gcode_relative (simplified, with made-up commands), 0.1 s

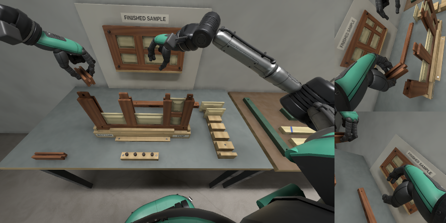R 569 -132 1133, 37 20 -90, 80 42 43, 39, tips 15 20 124, 24 74 125, 7 73 125, -10 40 66, -21 39 60. L 566 142 1118, 15 8 -99, -47 88 0, 21, tips 15 -33 124, 23 -69 125, 3 -69 122, -10 -40 66, -22 -39 60. Base. Head -18 41. Camera 122 -26 1325, 65 -23 -72, -31 -95 3

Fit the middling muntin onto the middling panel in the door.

T2 G91 G1 X-2.5 Y-3.3 Z-1.1 A0.0 B0.0 C2.9 S6.4
